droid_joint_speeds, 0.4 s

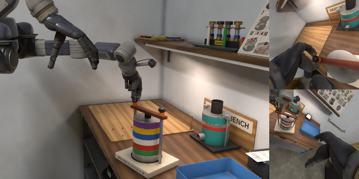R joints 103 97 -45 101 104 -95 7, 339 -431 474, 0 0 -100, 100 0 0, 96, tips 15 -12 123, 21 106 124, 4 106 125, -13 107 122, -28 104 102. L joints -32 92 -92 19 58 -106 110, 581 -83 273, -1 0 -100, -42 -91 0, 33, tips 15 -23 124, 24 -70 125, 7 -70 125, -10 -40 66, -21 -39 59. Torso joints 666. Base. Camera 379 -1206 589, 17 96 -24, 99 -17 2

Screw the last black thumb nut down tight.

[0.00, 0.00, 0.00, 0.00, 0.00, 0.00, 0.00, 0.00, 0.000, 0.000, 0.000, 0.000, 0.000, 0.000, 0.000, 0.000, 0.000, 0.000, 0.000, 0.000, 0.000, 0.000, 0.000, 0.08, 0.00, 0.01, 0.17, -0.01, 0.01, -0.03, 0.83, -0.001, -0.020, 0.001, 0.000, 0.025, 0.000, 0.000, 0.013, 0.000, 0.000, 0.000, 0.000, 0.000, 0.000, 0.000, 0.000, 0.000, 0.000, 0.000]
